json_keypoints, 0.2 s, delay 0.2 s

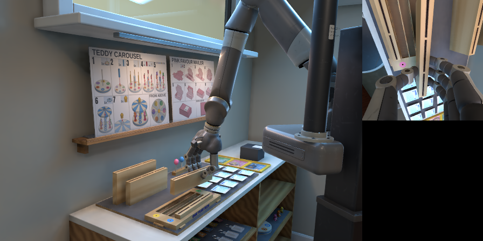R 411 269 108, 23 13 -96, 84 48 27, 17, tips 0 -21 175, 30 19 177, 0 19 177, -30 20 177. Base. Camera -671 697 478, 94 -30 -14, -30 -95 3
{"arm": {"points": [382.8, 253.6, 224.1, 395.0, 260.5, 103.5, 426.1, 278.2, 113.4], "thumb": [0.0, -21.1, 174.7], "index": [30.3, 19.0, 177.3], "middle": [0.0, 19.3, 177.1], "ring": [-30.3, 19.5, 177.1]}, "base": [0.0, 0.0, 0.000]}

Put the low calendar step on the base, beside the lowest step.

{"arm": {"points": [316.6, 297.2, 208.1, 329.6, 311.2, 89.1, 346.8, 324.5, 94.6], "thumb": [0.0, -1.1, 166.4], "index": [30.3, 8.9, 174.0], "middle": [0.0, 9.6, 174.1], "ring": [-30.3, 9.3, 174.0]}}
